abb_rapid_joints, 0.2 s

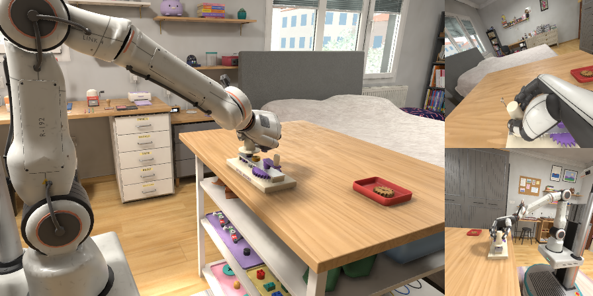R joints 0 -3 125 79 31 -44, 634 178 113, 20 77 -61, 96 -27 -2, 30, tips 24 37 177, 34 86 178, 9 89 177, -14 61 79, -31 59 72. Torso joints 290. Base. Camera 89 -616 393, 46 83 -32, 88 -48 0
MoveAbsJ [-0.5,-3.3,124.9,78.5,30.8,-44.2], vmax, fine, tool0;
g_MoveTo 29.8;
Set_thumb [23.7,36.7,176.9];
Set_index [34.5,86.1,178.4];
Set_middle [9.1,89.4,177.3];
Set_ring [-14.0,61.4,79.0];
Set_little [-31.3,59.4,71.7];
Set_torso [290.3];
Set_base [0.0,0.0,0.0];

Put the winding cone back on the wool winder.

MoveAbsJ [-0.4,-3.3,125.1,78.9,30.8,-44.6], vmax, fine, tool0;
g_MoveTo 31.9;
Set_thumb [23.7,35.9,176.8];
Set_index [33.9,88.2,178.4];
Set_middle [9.1,92.0,177.2];
Set_ring [-14.2,61.8,78.7];
Set_little [-30.8,59.3,71.7];
Set_base [0.0,0.1,0.0];
